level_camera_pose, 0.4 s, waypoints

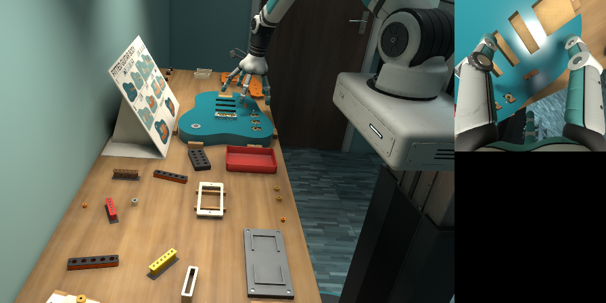R 114 507 1370, -13 99 2, 99 12 3, 158, tips 0 -91 147, 86 -28 146, 52 72 147, -52 73 147, -85 -28 147. Base. Camera 600, 4 49 87, 100 -7 0
R528627592487599502599512503158t500500500i500500500m500500500r500500500l500500500 B500500500

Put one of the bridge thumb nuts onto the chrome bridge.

R522627580488599501598512514142t500515500i490504500m494492500r505491500l510503500
